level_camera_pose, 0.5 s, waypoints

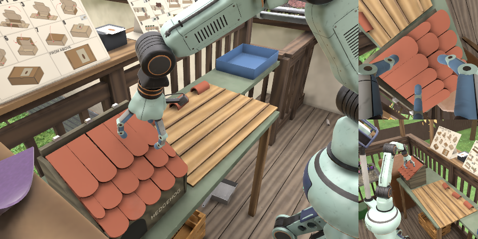R -116 450 596, -22 95 20, -25 14 -96, 91, tips 0 -54 146, 47 27 146, -47 26 146. Base. Camera 728, -3 57 82, 100 4 0
R471613399478595520475514404091t500500500i500500500m500500500 B500500500

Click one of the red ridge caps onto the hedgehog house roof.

R499615437487598516450507414092
